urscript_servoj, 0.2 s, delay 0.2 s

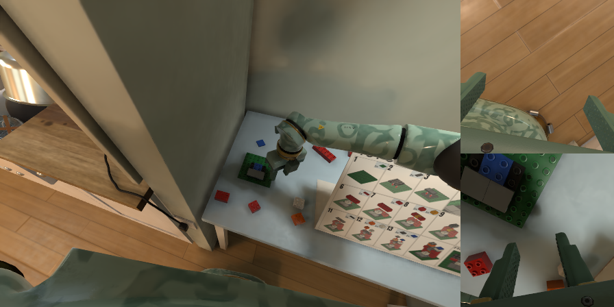R joints 82 23 -103 88 -128 88 11, 470 -104 822, -4 -3 -100, 52 -85 0, 42. L joints -38 2 -1 74 -10 -52 -22, -59 315 513, -20 30 -93, 84 55 0, 110. Torso joints 334. Base. Camera 140 12 1361, 58 10 -81, 16 -99 0
servoj([1.4305, 0.4052, -1.7909, 1.5273, -2.2323, 1.5277, 0.1868]) # right
rq_move(159) # right
servoj([-0.6576, 0.0393, -0.0221, 1.2988, -0.1717, -0.9139, -0.3753]) # left
rq_move(0) # left
set_torso([0.334])
set_base([0.000, 0.000, 0.0000])

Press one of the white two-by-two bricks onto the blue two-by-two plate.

servoj([1.4915, 0.5414, -1.9172, 1.7263, -2.2367, 1.4704, -0.1858]) # right
set_base([0.000, 0.000, 0.0002])
